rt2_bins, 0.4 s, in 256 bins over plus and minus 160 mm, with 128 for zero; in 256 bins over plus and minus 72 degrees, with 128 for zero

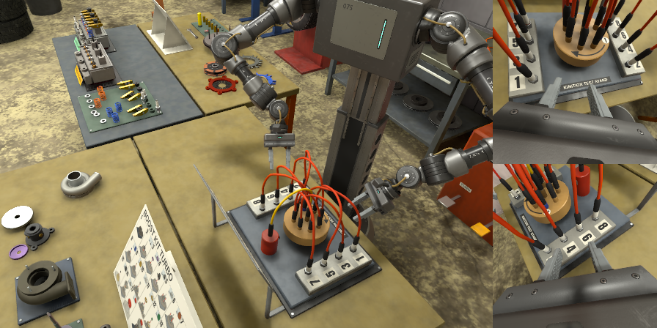R 486 -43 951, 51 48 -71, 69 -73 0, 50. L 480 269 932, 51 -48 -71, -70 -72 -1, 50. Base. Camera 1336 498 1876, -57 -47 -68, -65 76 2

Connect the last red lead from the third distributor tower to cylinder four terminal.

0 128 127 128 128 128 128 139 127 129 128 128 128 128 140 128 128 128
